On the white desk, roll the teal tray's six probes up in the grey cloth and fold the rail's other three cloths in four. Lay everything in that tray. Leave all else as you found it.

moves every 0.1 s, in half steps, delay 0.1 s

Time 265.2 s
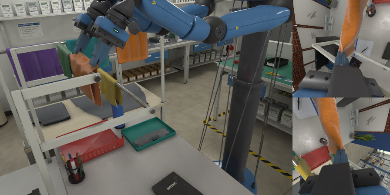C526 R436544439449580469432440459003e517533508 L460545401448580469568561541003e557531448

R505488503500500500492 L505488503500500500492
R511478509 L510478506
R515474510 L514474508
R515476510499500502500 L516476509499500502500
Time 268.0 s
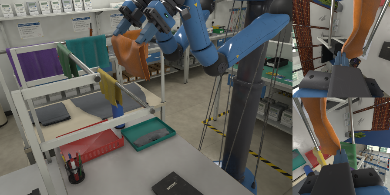C526 R471535462436567462442426466003e531567512 L494535422436567462557575534003e567567457

R534512526497500505500 L533512523497500505500
R532512525497500505500 L533514523497500505500
R531514522497500505500 L532514525495500504500
R531516522497500505500 L529516525495500504500
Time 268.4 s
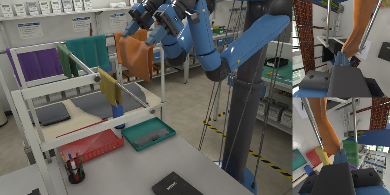C526 R478538467434563460446423467003e535574515 L502538428433563460554578533003e571575461

R529516523497500505500 L529516523497500505500
R527516522497500505500 L525516521497500505500
R523516520497500505500 L523518520498500503500
R522518519497502505500 L522520519498500503500
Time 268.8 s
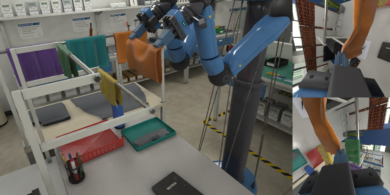C526 R484541472431560458449420469003e540582518 L508542433431559459551581530003e576582465

R520522518499502502500 L520522518
R520528518501500498500 L518526517501500498500
R520534518502500497500 L517534519502500497500
R517540519502500497500 L519540520502500497500
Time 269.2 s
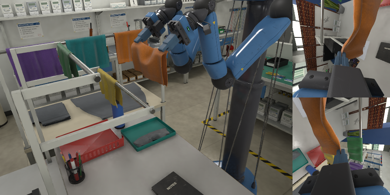C526 R489546476430558458450419470003e545587522 L512547437430558458550581530003e581587468

R517544519502500497500 L519544520
R517548519502500497500 L517548519502500497500
R517552519502500497500 L514552519502500497500
R514556519502500497500 L513556518502500497500
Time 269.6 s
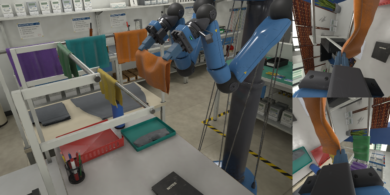C526 R493556480432561459448421469003e550594529 L516556441432560459552580531003e588594472

R511556517502500497500 L512558516502500497500
R507558516502500497500 L508558514502500497500
R505558512502500497500 L504558514502500497500
R501558510502500497500 L500558512502500497500
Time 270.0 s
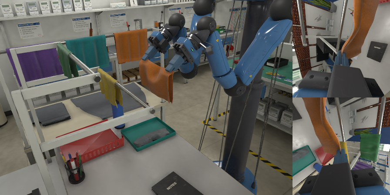C526 R495569484433563460446422468003e556601539 L518569444433563460554578532003e598601475

R498560508503500495500 L498558508503500495500
R498562508504500493500 L496560507506500494500
R495564509505500491500 L496564507506500494500
R495566509505500491500 L495568509504500493500
